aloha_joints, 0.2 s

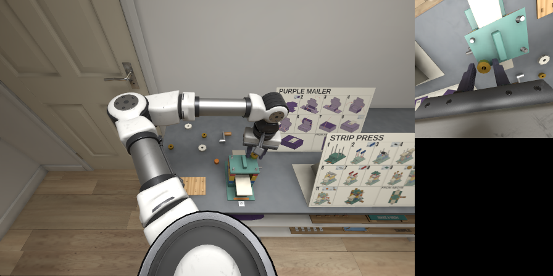R joints -36 95 90 125 86 88 101, 595 -175 156, 0 0 -100, 16 99 0, 35. Torso joints 683. Base. Head 0 50. Camera 247 0 670, 64 0 -77, 0 -100 0
[-0.632, 1.650, 1.564, 2.178, 1.504, 1.532, 1.760, 0.32, 0.683, 0.000, 0.000, 0.000, 0.001, 0.874]

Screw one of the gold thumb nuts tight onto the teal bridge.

[-0.628, 1.669, 1.574, 2.175, 1.493, 1.520, 1.280, 0.32, 0.683, 0.000, 0.000, 0.000, 0.001, 0.873]
